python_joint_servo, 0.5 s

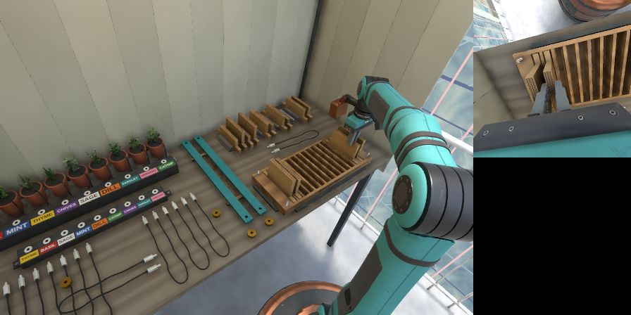R joints 33 1 104 0 75 -47, 561 -328 109, 0 0 -100, -23 97 0, 13. Base. Camera -26 397 805, 66 -27 -70, -36 -93 3
arm.servo_j([0.580, 0.019, 1.819, -0.001, 1.305, -0.813])
arm.gripper.move(0.013)
base.move(0.000, 0.000, 0.000)

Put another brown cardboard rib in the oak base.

arm.servo_j([0.581, 0.020, 1.824, -0.001, 1.298, -0.814])
arm.gripper.move(0.028)
